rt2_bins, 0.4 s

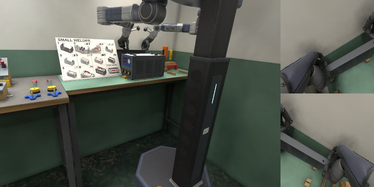R 648 -153 1002, 1 13 -99, 100 0 1, 8, tips 17 31 106, 17 63 109, 6 44 64, -10 41 57, -22 41 52. L 649 43 1004, 1 -13 -99, -100 0 -1, 9, tips 18 -30 107, 19 -63 108, 7 -44 64, -9 -41 57, -22 -41 52. Base. Camera -551 689 1104, 78 -53 -34, -55 -83 5

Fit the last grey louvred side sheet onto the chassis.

0 110 131 141 129 133 128 255 128 128 128 128 128 128 128 129 128 128 129 127 128 129 127 110 131 140 128 133 128 255 128 128 128 128 128 128 128 127 127 128 128 128 128 128 128 128 128 128
